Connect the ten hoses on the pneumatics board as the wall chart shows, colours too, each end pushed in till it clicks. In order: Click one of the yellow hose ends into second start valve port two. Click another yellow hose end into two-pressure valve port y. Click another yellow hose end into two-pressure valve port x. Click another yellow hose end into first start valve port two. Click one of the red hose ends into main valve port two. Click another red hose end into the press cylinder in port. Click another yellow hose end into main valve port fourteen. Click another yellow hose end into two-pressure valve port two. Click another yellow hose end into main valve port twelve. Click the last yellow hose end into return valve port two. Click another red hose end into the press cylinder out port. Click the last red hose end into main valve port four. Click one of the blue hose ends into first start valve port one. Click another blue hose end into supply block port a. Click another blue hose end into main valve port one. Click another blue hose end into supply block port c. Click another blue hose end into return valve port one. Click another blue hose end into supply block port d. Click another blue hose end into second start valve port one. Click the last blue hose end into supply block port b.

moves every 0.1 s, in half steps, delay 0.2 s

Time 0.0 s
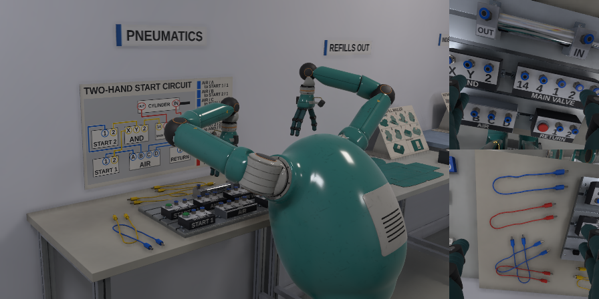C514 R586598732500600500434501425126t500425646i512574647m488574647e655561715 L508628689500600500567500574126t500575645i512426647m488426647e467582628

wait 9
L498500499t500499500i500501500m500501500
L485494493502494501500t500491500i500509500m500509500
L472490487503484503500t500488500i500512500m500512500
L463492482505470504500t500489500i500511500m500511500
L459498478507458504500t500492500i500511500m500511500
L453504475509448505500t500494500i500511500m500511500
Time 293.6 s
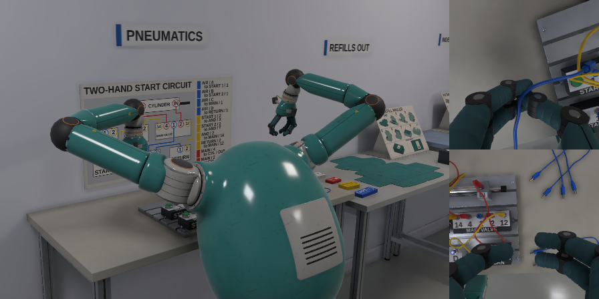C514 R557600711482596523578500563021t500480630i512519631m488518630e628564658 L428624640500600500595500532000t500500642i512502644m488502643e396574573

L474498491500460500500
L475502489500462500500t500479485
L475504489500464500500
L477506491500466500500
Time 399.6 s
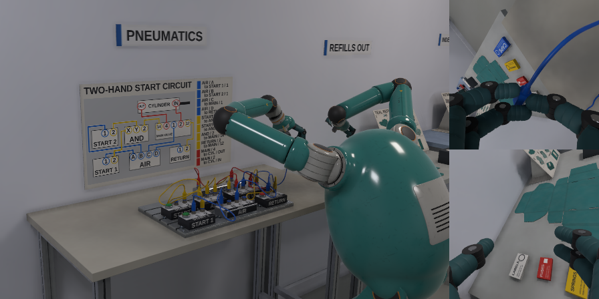C514 R635606783531542585580536453070t500456644i512543646m488543645e685558752 L578611727559572537420559511000t500510630i512488632m488501627e504575641

L444500442458464469500t500493496i500514492m500500499
L443504441455464470500
L443506441455466470500t500492495i500514491
L443508441452466470500t500491494i500515490m500502499
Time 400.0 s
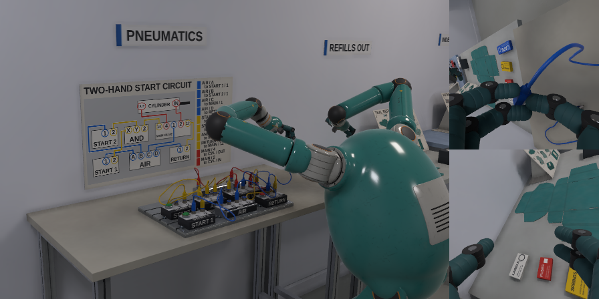C514 R635606783531542585580536453070t500456644i512543646m488543645e685558752 L566610715566568533438573472000t500510630i512488632m488501627e499577627

L443508444452466470500t500489493i500517489m500503498
L443510444451468471500t500488492i500518489m500504498
L444512442450470473500t500490494i500516490m500502499
L444516442448470474500t500493496i500514492m500500499
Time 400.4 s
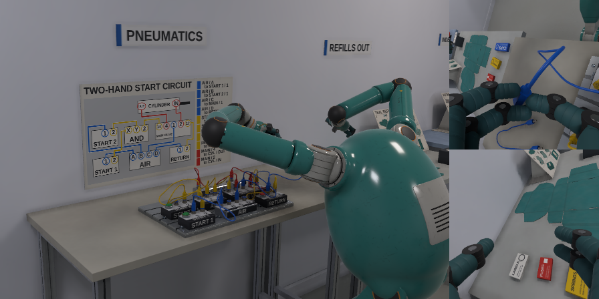C514 R635606783531542585580536453070t500456644i512543646m488543645e685558752 L554612702573563528467568434000t500510630i512488632m488501627e497579612

L444520442448470474500
L445522445448470474500t500492495i500514491m500500499
L445524445447472476500t500491494i500515490m500502499
L455526454453478481500t500489492i500517489m500503498e504500480
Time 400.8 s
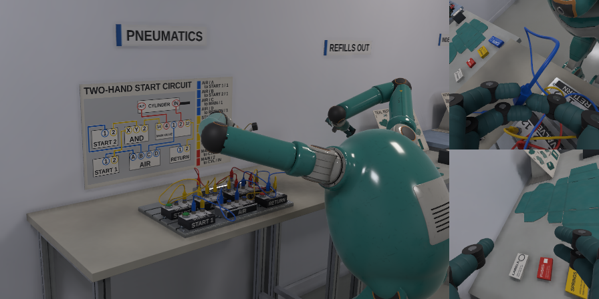C514 R635606783531542585580536453070t500456644i512543646m488543645e685558752 L542615690579557523497541409000t500510630i512488632m488501627e497580601

L465526465460482485500t500488492m500504498e504492493
L471524470465484486500t500490494i500516490m500502499e507476498
L472530471466486487500t500493495i500514491m500499500e509464508
L474536472465486486500m500500499e509464518
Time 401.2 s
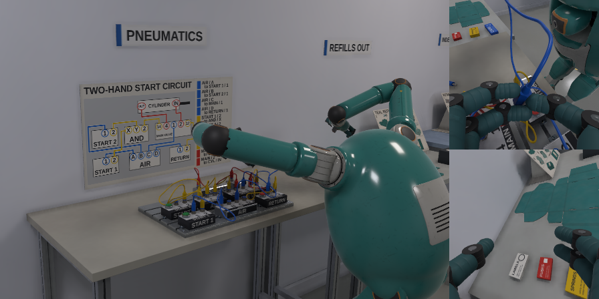C514 R635606783531542585580536453070t500456644i512543646m488543645e685558752 L531620680583552518518505402000t500510630i512488632m488501627e498581596

L477542478469488490500e504478520
L483546483481492494500t500490494i500515490m500502499e500494516
L491540489491496498500t500488493i500517489m500503498e497504510
Lt500487492m500504498
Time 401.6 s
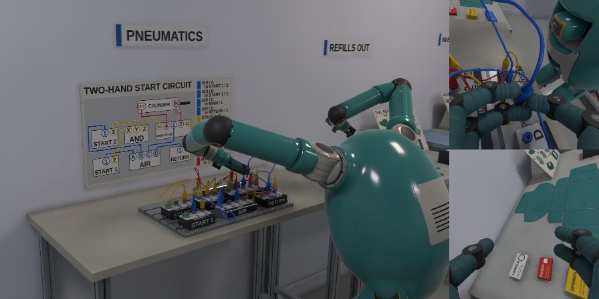C514 R635606783531542585580536453070t500456644i512543646m488543645e685558752 L526627674586548515528479406000t500511630i512488631m488501627e499574599

L500504500t500491494i500515490m500501499
Lt500493496i500514492m500499500
Lt500490494i500512495m500501500
hold
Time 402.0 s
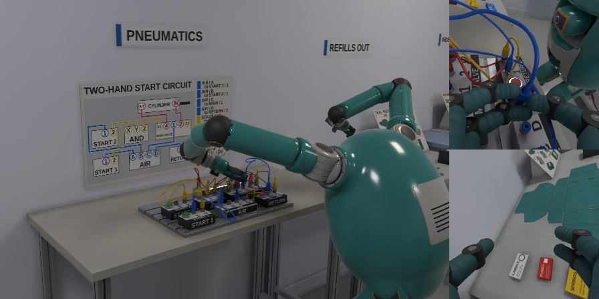C514 R635606783531542585580536453070t500456644i512543646m488543645e685557752 L524632673587548515529475408000t500510630i512488631m488501627e499575600

Lt500488492i500514493m500503499
L500498500t500490493i500513494m500502499
hold
hold
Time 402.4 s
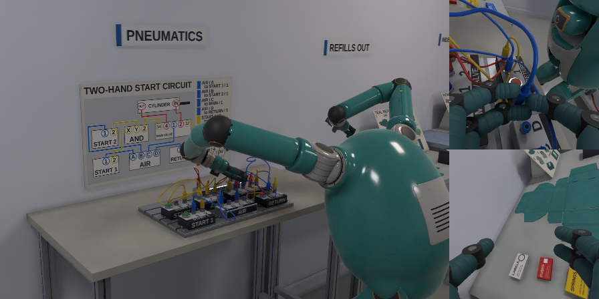C514 R635606783531542585580536453070t500456644i512543646m488543645e685557752 L524632673587548515529475408000t500510630i512488632m488501627e499575600

hold
hold
hold
hold
